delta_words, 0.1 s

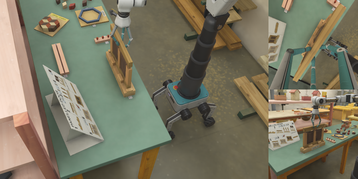R -9 1098 1129, -5 100 0, 93 4 36, 36, tips 0 -14 201, 25 16 199, -26 15 199. Base. Camera 1374, 5 80 59, 100 -6 0

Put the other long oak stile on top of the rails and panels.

R right 1 down 5 tipaway 0 close 15t500520493i496486498m503487498 B500500500
